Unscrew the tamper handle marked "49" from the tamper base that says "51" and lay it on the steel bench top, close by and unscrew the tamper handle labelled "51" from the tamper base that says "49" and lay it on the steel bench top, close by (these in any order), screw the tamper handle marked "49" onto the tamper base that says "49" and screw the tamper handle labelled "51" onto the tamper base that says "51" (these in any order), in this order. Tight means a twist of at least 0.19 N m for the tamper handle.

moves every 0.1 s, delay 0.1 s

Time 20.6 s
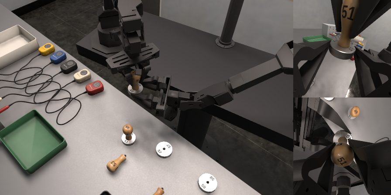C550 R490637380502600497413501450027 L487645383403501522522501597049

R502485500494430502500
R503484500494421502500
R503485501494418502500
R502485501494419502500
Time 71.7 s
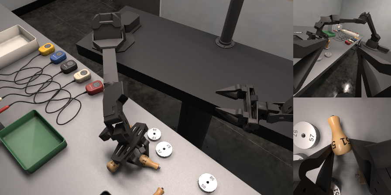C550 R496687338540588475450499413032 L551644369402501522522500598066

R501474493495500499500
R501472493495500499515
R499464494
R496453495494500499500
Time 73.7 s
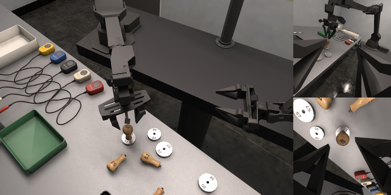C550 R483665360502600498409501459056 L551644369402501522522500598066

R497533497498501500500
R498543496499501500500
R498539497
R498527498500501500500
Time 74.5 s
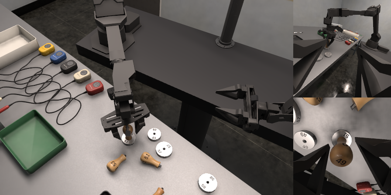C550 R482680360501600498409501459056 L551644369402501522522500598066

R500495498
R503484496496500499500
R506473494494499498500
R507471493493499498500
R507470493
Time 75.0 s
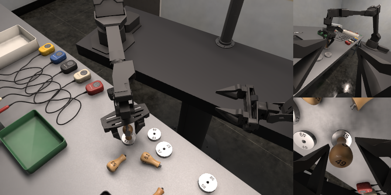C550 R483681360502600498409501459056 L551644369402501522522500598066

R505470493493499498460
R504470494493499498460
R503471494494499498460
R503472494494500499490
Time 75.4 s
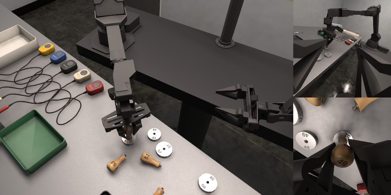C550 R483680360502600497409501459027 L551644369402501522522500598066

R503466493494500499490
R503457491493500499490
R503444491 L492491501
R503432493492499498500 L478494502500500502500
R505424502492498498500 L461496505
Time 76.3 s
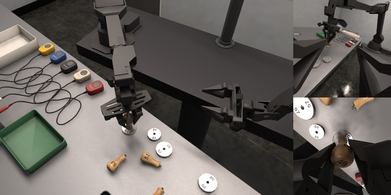C550 R485664365502600499410501457027 L536644371402501522522501598066

R512415539 L437497516501500501500
R512418538494496499500 L437496516
R511427535495496499500 L437495517
R509439528 L441494516
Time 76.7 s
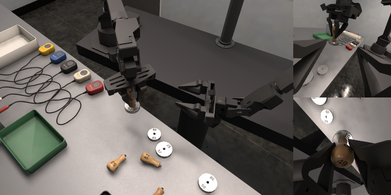C550 R488646375502600499412501453027 L517645376402501522522500598066

R506451519495498498500 L448493515
R503461512494499498500 L461492511
R502468507 L475492507
R501472505
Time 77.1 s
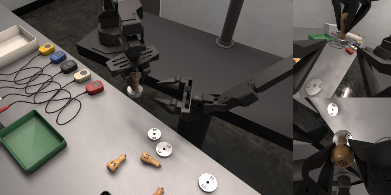C550 R490639380502600499413501451027 L504645379402501522522500598066

hold
hold
L481493504
L467495507501500503500
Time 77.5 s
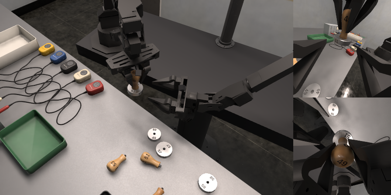C550 R490638381502600499413501451027 L501645380402501522522500598066

L461495510
L465494510500500503500
L473492508
L481491506
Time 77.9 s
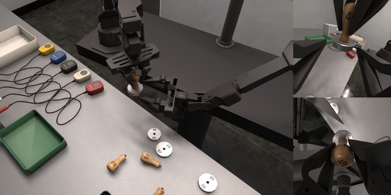C550 R490638381502600499413501451027 L491646382402500522522500598066

L488491504
hold
hold
hold
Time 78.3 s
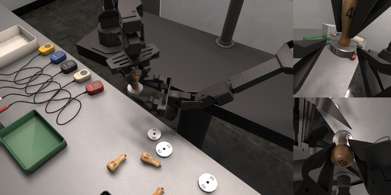C550 R490638381502600499413501451027 L488646383402500522522501598066

L498483500500500503460
L499478499500500504460
L500476498500500505460
L500476498500500505490
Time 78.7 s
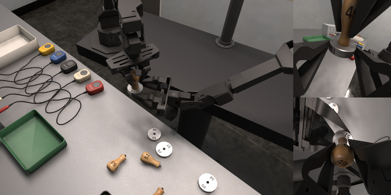C550 R490638381502600499413501451027 L488646383402500522522501598051

L500476498500500505490
L500476498500500505490
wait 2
R500477502494475499500
R499478502493450499500
R499478501492428499500
R499478501491421499500
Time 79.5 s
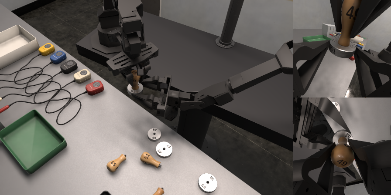C550 R490638381503600499430501428027 L488646383402500522522501598051

R499478501490420500500
R498478501490421500500
R498478501490421501500
R498479501490421501500
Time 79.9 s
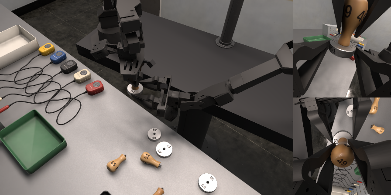C550 R490638381505600498502498400027 L488646383402500522522502598051

R498479501490421501500
R498478501490421501500
R499478501490421502500
R500478501490420502500
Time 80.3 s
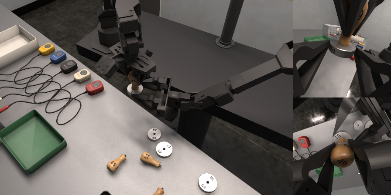C550 R490638381505600498579495439027 L488646382402500521521502598051

R500478501490420502500
R501478501490420502500
R501478502491420501500
R502479502491420501500
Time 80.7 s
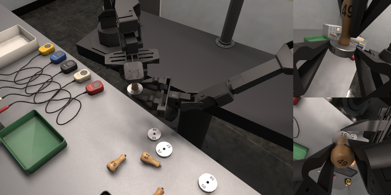C550 R489638381504600498594497534027 L488646382402500521521501598051

R502479502491420501500
R503478502491421501500
R503479502490421501500
R503479502490421501500
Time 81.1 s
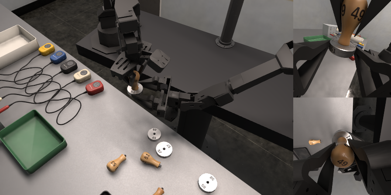C550 R489638381504600498543500590027 L488646382402500522522501598051

R503479502490420501500
R503478502491420502500
R503478502491420502500
R503478501491420502500
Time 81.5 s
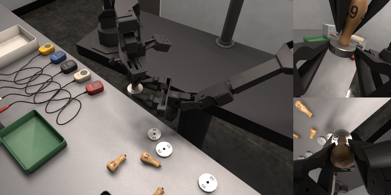C550 R489638381505600497448505585027 L488646383402500522522502598051

R503478501491420502500
R503478500491424501500
R503478500492445500500
R503479500493469499500
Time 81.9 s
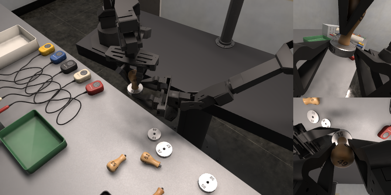C550 R489638381505600498401505514027 L488646383402500522522502598051

hold
hold
R503479500495498498510
hold
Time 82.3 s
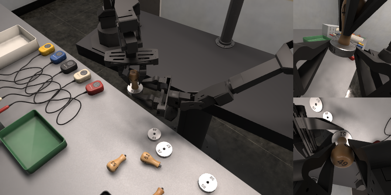C550 R489637381505600497400505498027 L488646383402500522522502598051

hold
hold
R502480501495504498500
R501482501497524498500
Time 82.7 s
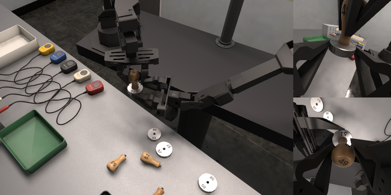C550 R489637381505600497400505498037 L488646383402500522522502598051

R500483502498549497500
R499484502499568496500
R499484503500576495500
R500484503500579495500
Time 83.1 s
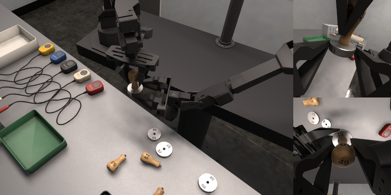C550 R489638381505600498418505557037 L488646383402500522522502598051

R500482503499580495500
R500482503499580495500
R501481503499579495500
R501481503499579495500
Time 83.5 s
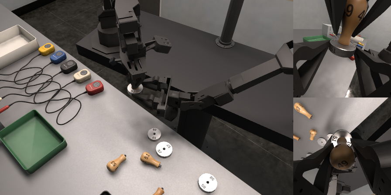C550 R489639381505600497494503600037 L488646383402500522522502598051

R501480503499579495500
R501480502500579495500
R501480502500579495500
R501480502500579495500
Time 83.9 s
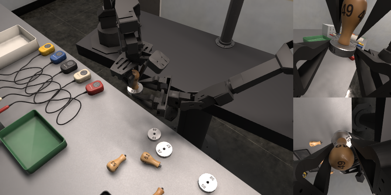C550 R489639381505600497566499575037 L488646383402500522522502598051

R501480502500580495500
R501480502500579495500
R501480502500579495500
R501480501500579495500
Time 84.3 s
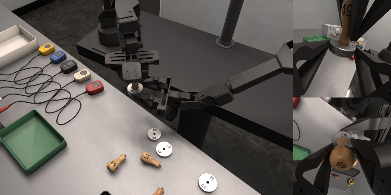C550 R489639382505600497600495496037 L488646383402500522522502598051

R502481501500579495500
R501481501500579495500
R501481501500579495500
R501481501500579495500
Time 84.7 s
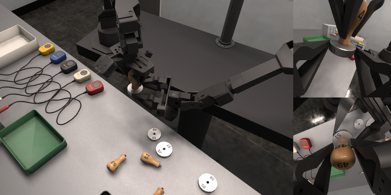C550 R489639382505600498559495420037 L488646383402500522522502598051

R501481501500579495500
R501481501499579495500
R501481501499579495500
R500481501499579495500
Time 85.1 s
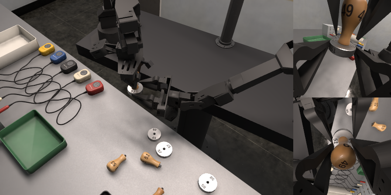C550 R489639381505600497464499407037 L488646383402500522522502598051

R500481502499575495500
R500480502498554496500
R500480502497530497500
hold
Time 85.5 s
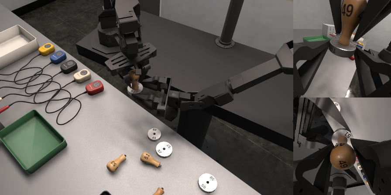C550 R489639382505600497414503450037 L488646383402500522522502598051

hold
R500480502495501499463
hold
hold
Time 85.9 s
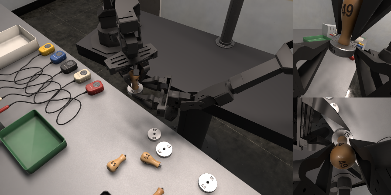C550 R489639381505600497412503452025 L488646383402500522522502598051

hold
R501481501496496499500
R502485500496476500500
R503490498495451502500
R504491497495432504500
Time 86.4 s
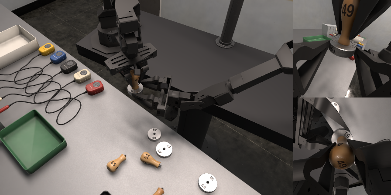C550 R489639382504600497424502435024 L488646383402500522522502597051

R504491497495423504500
R504492497496420504500
R504492498496419504500
R504492498496419504500 L499476499501500504500
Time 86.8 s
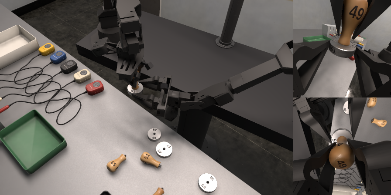C550 R489639381502600497500497400024 L488646383402500522522501598051

R504492498497419503500
R504492499497419503500
R504493500497419502500
R504492500497419502500
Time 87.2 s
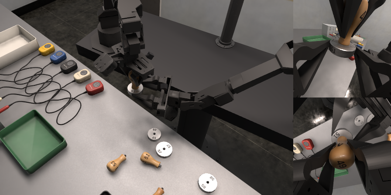C550 R489639381501600498578498438024 L488646383403500522522501597051

R503492500497420502500
R503492500497420502500
R503492500497420502500
R503492500497420502500
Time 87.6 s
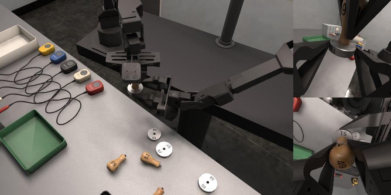C550 R489639381501600497598500522024 L488646383403500522522501597051

R503492500497420502500
R503492500497420502500
R503492500497420502500
R503491500497420502500
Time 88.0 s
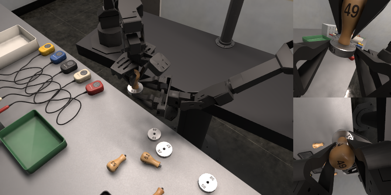C550 R490639381501600498544502590024 L488646383403500522522500597051

R503491500496420502500
R503491500496420502500
R503491499496420502500
R503491500496420502500
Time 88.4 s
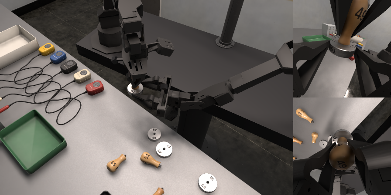C550 R490639381501600497458503591024 L488646383402500522522500598051

R503491500496420502500
R503491500496420502500
R502491500497425502500
R502491500497445501500
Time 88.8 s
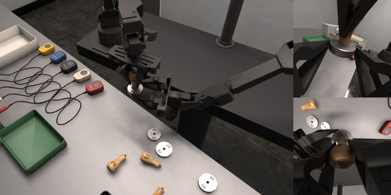C550 R490639381501600497406502535024 L488646383402500522522500598051

hold
hold
hold
R502491500498498499513
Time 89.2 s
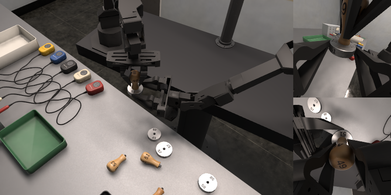C550 R490639381501600497400501499024 L488646383402500522522500598051

hold
hold
hold
R501489499497513498500
R500485499497537497500
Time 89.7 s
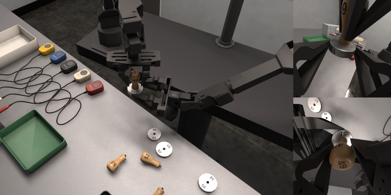C550 R490639381501600497400501498037 L488646383402500522522500598051

R499483498497560496500
R499483498497573496500
R498483497497578496500
R498484498498580495500
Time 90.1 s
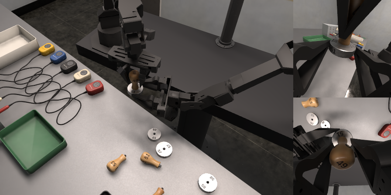C550 R490638381501600497418503557037 L488646383402500522522500598051

R499486498498580495500
R498487498499580495500
R498487498499580495500
R499488498499580495500
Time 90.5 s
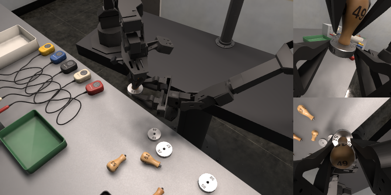C550 R489638380501600496494504600037 L488646383402500522522500598051

R500490498499580496500
R500491498499580496500
R501491498499579496500
R501492499499579496500
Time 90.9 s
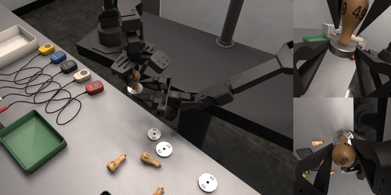C550 R489637380501600496574502567037 L488646383402500522522500598051

R501492499499579495500
R501492499499579495500
R501492499499579495500
R501492499499578495500
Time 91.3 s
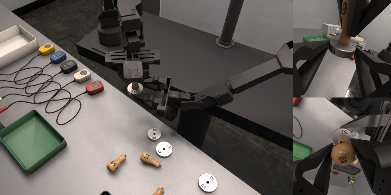C550 R489637380501600496599498484037 L488646383402500522522500598051

R501492499499578495500
R502492499499578495500
R502492499499579495500
R501492499499579495500
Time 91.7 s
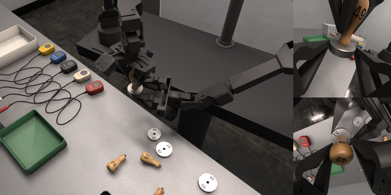C550 R489637380501600496560496420037 L488646383402500522522500598051

R501492499499579495500
R501492499499578495500
R501491499499578495500
R501491499499578495500
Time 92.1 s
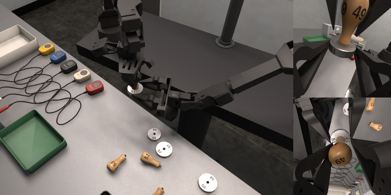C550 R489637380502600496465497406037 L488646383402500522522500598051

R501491499499565496500
R501491499498542497500
hold
hold
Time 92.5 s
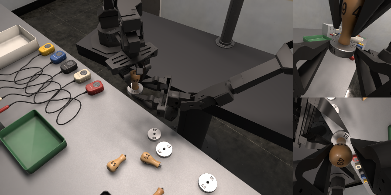C550 R489637380502600496414499448037 L488646383402500522522500598051

R502492500499501500500
R502493501500500501500
hold
R502494500500499501463
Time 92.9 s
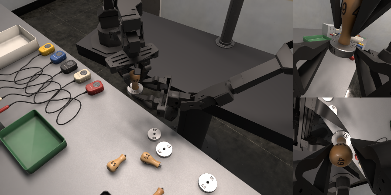C550 R489637380501600496413499450037 L488646383402500522522500598051

R502494499
hold
hold
R502494499498496500500
